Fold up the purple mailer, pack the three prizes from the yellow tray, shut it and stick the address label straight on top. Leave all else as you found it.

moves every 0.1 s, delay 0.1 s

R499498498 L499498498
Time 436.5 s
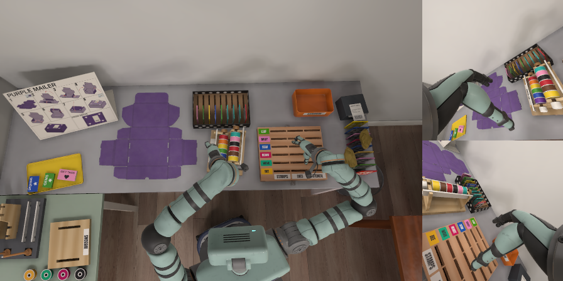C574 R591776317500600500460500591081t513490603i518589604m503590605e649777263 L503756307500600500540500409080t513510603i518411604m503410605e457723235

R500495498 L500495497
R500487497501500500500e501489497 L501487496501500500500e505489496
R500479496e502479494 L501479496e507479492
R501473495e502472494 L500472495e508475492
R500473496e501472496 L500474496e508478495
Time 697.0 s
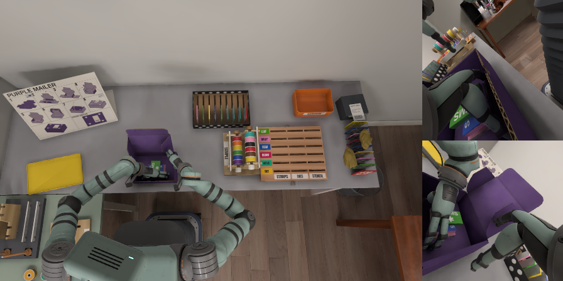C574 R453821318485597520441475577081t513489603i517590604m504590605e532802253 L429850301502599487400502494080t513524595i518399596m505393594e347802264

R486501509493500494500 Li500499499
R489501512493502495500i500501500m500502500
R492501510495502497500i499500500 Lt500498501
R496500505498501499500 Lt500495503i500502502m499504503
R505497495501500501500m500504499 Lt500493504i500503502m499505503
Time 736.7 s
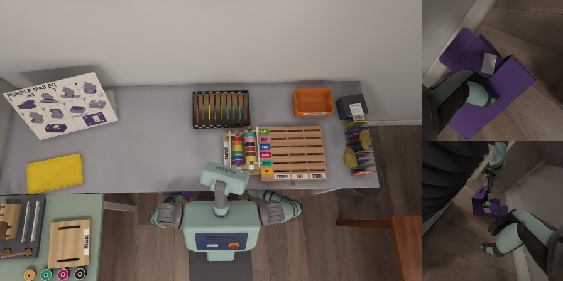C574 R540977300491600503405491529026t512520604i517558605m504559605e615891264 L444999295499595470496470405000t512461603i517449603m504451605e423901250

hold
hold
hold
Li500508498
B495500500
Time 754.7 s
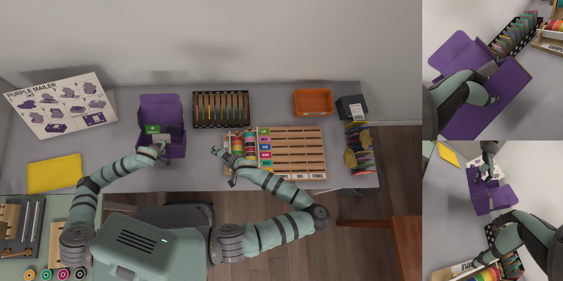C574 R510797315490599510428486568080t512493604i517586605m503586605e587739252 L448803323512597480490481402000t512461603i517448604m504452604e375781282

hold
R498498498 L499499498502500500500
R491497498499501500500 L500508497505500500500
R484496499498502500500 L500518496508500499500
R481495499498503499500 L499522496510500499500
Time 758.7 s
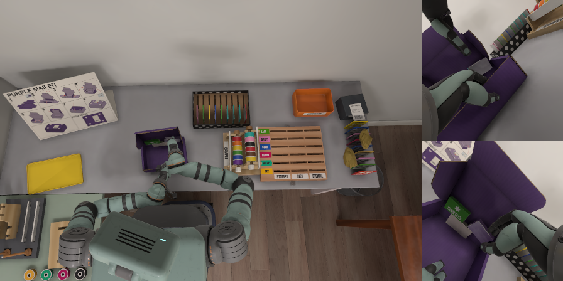C574 R452816336490599514488485598022t513523604i517555605m504559605e531783284 L449841311512594533489534407000t512460603i517448604m504453604e369795256

R497509522t500499501i500501501e493492510
R497508520498500500500t500503499i500499500
R498506516497499499500t500499500i500502500m500498500 L500499499499500500500
R499503509498500500500i500501500
hold
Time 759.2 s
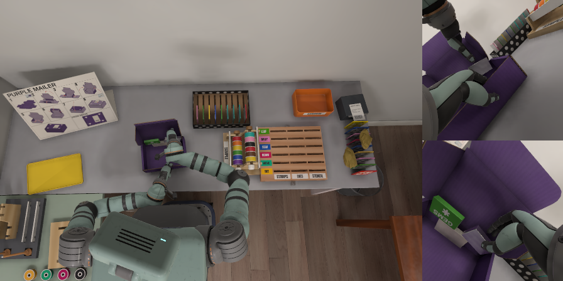C574 R451820345491599510488489599020t513523604i518556605m504557605e527780288 L449841311512594532489533406000t512460603i517448604m504452604e369795257

hold
R501499499m500500501
Rm500501501
hold
hold
R501499500m499501500
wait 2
R500499499
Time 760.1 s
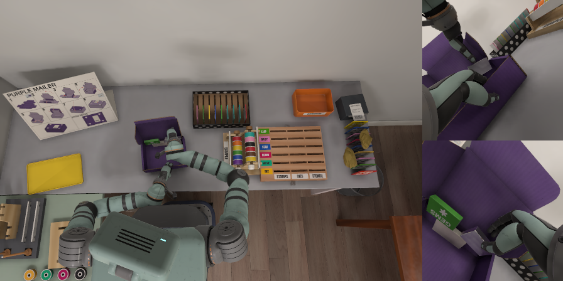C574 R451820346490599510489489599021t513522605i518557605m503556606e527780288 L449841311512594532489533406000t512460603i517448604m504452604e369795257

Rm500502500
R500501500499499500500
R500504502499498500500
R499507502500498500500
R499508501
R499509500
R499510500m501503500
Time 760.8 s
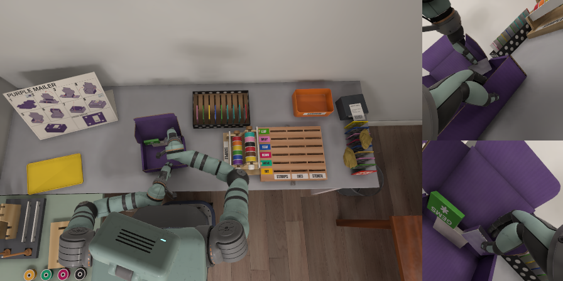C574 R451824347490599510487489598021t513522605i518557605m503555605e526780288 L449841311512594532489533406000t512460603i517447604m504452604e369795257

R499507500
hold
R500502499m500505502
Rt500503500i500497500m500502502
Rt500505500i500495500m499498502
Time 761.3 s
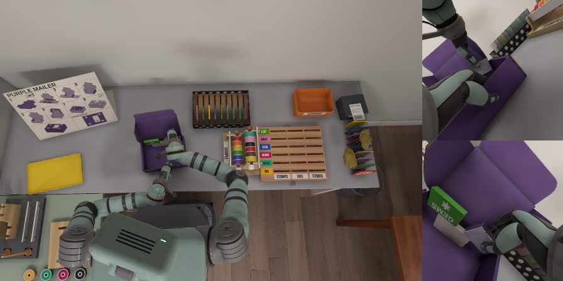C574 R451826347490599510487489598021t513522605i518557605m504555604e526781287 L449841311512594532489534406000t512460603i517447604m504452604e369795257

Rt500505500i500495500m499497501
Rt500505500i500495500m500496501
Rt500500499i500495500m500502501
Ri500495500
Rt500502500i500497500m500501500
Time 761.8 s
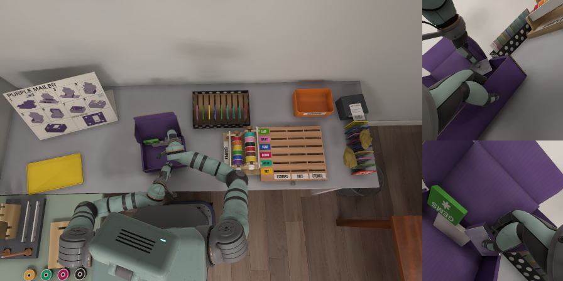C574 R451827347490599510487489598012t513525604i518549606m504550605e526781287 L449841311512594532489533406000t512460603i517447604m504452604e369795257

Rt500508499i500498499m500499500
Rt501512497i500496498m500498499
Rt501514496i500494497m500497499
hold
hold
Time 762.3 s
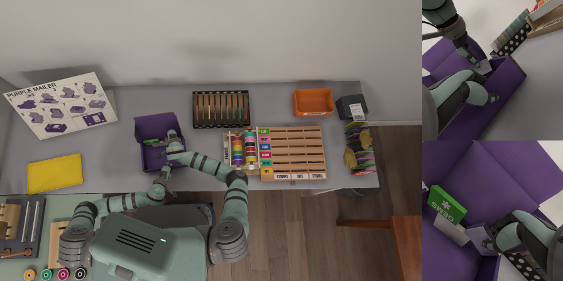C574 R451827347490599510487489598010t513527605i518549605m504549605e526781287 L449841311512594532489533406000t512460603i517447604m504452604e369795257

hold
Lt500472482i501509498
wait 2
R499499499
R498496498500500497500
R497494495500500494500
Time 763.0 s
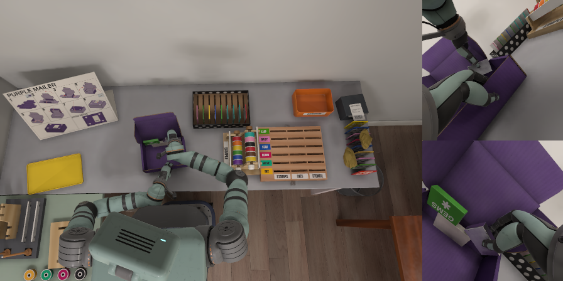C574 R451826346492599510486489598010t513527605i518549605m504549605e525781288 L449841311512594532489533406000t513460603i519447604m504452604e369795257

R496495487500500490500
R496498480499500487500e487503500
R497504478498500488500e487504498
R498510481498500490500
R499516487
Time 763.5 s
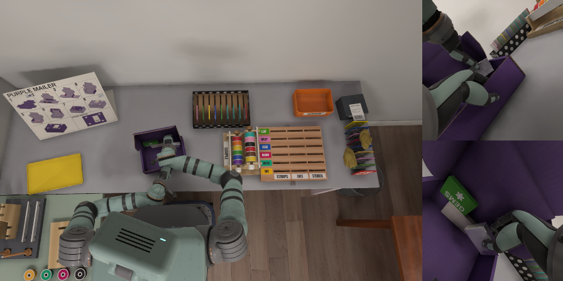C574 R450828338512599508485494599010t513527605i518549605m503549605e519783286 L449841311512594532489533406000t513460603i519447604m504453603e369795256

R500519493
R501511497
R501502499
hold
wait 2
R496502499499497495500
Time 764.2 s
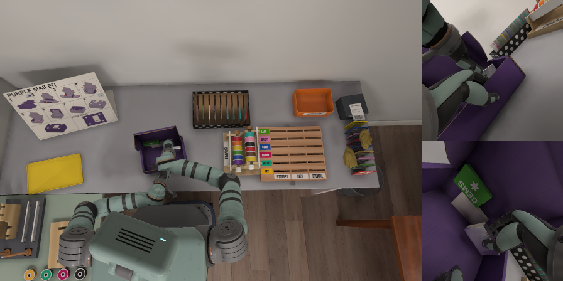C574 R450834336513599508485494599010t513527605i518549605m503549605e518784285 L449841311512594532489533406000t513460603i519447604m504453603e369795256

R492506499499495492500
R491507500500496492500
R494507500500499493500
R497505499499500496500
R498503498t500509498i499495499
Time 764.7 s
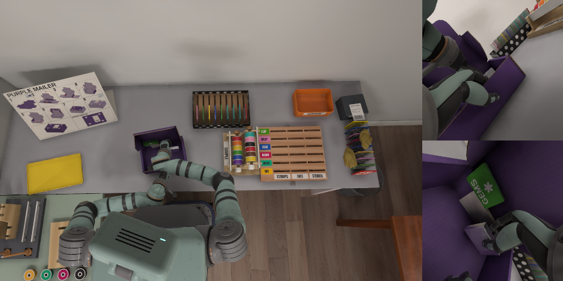C574 R446838336525597507479498598010t513527605i518549605m503549605e510783286 L448841311512594532489533406000t513460603i519447604m504453603e369795256

Rt500503499i500498499m500499499
Rt500499500i500501500m500501500
Rt500499500m500502500
Rt500498500i500502500m500502500
Rt500498500i500502500m500503500
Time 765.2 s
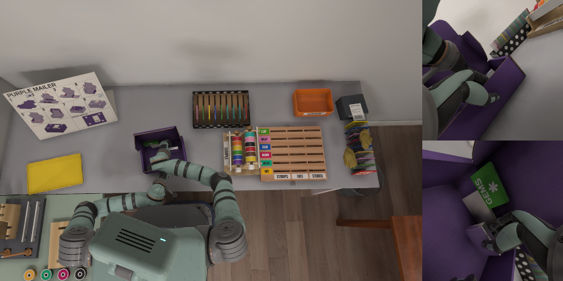C574 R446839336525597507479499598013t513525605i518551605m503551605e510783286 L449841311512594532489533406000t513460603i519448604m504453603e369795256

Rt500495500i500505500m500505500 Li499509497m500515492
Rt500497500i500505500m500505500
hold
hold
hold
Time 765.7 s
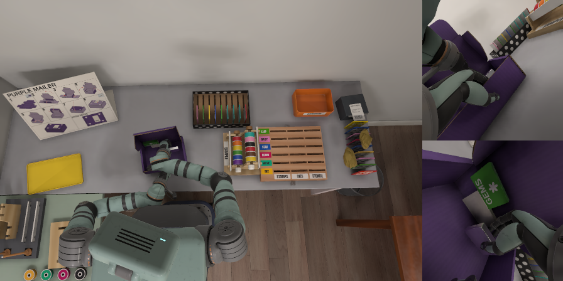C574 R446839336525597507479499598022t513521605i518556605m503557605e510783286 L449841311512594532489533406000t513460603i519448604m505453603e369795256

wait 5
R500497499
R500489499501500503500
R499480498502500506500e511497504
R494471497502499509500
R488465497502499512500
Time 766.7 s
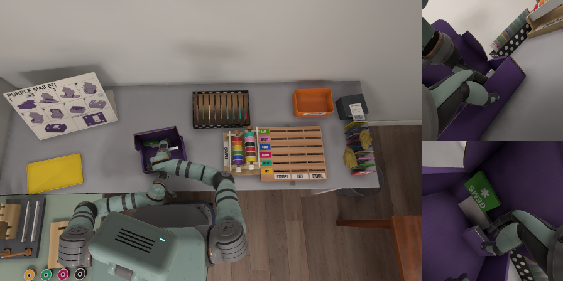C574 R444831336517598509479495598022t513521605i518556605m503557605e514783287 L449841311512594532489533406000t513460603i519448604m505453603e369795256

R480468497503500512500
R473474498503500510500
R466483500501499508500
R464492504500500506500e474491506
R474499511500500503500
